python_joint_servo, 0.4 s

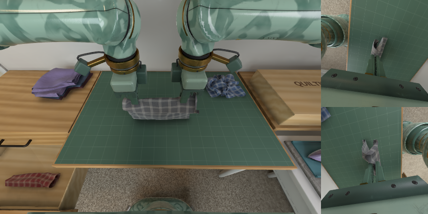R joints 118 27 -91 114 137 -108 30, 429 -70 1013, 7 1 -100, -100 -2 -7, 8. L joints 117 29 -91 116 137 -109 34, 422 79 1010, 6 0 -100, 100 3 6, 2. Torso joints 254. Base. Head 0 52. Camera 178 0 1282, 62 0 -78, 0 -100 0
right.servo_j([2.053, 0.474, -1.591, 1.992, 2.383, -1.887, 0.527])
right.gripper.move(0.008)
left.servo_j([2.043, 0.500, -1.582, 2.028, 2.392, -1.909, 0.596])
left.gripper.move(0.002)
torso.move(0.254)
base.move(0.000, 0.000, 0.000)
head.move(0.002, 0.901)

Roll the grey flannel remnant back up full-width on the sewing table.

right.servo_j([2.218, 0.483, -1.563, 2.128, 2.513, -1.870, 0.663])
right.gripper.move(0.005)
left.servo_j([2.204, 0.506, -1.552, 2.153, 2.528, -1.904, 0.699])
left.gripper.move(0.005)
head.move(0.002, 0.902)
